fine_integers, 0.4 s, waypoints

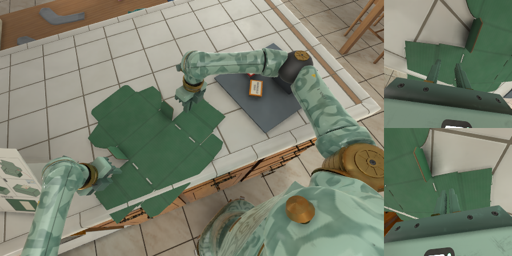R 550 -177 988, 4 24 -97, 0 -97 -24, 8. L 545 181 988, 4 -25 -97, -1 -97 25, 34. Base. Camera 236 65 1648, 33 -27 -91, -71 -71 -5
55003,-17745,98792,-29010,11,-524,800,54528,18095,98805,28918,-128,561,3432,0,0,0

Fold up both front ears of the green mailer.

43827,-17136,97722,-29967,192,1,5976,43357,17743,97644,29929,-39,152,6028,-11,0,0
